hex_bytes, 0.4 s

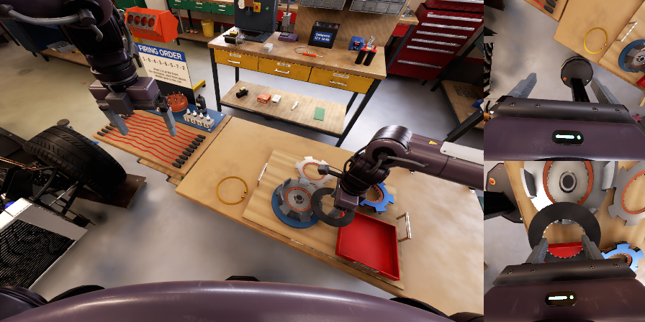R 308 559 255, -1 100 0, 42 0 91, 67. L -228 289 326, 0 100 0, 100 0 -3, 110. Base. Camera 695, 0 78 62, 100 0 0

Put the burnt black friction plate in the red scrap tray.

3877558F58008008005C2800800800800800800000800800800
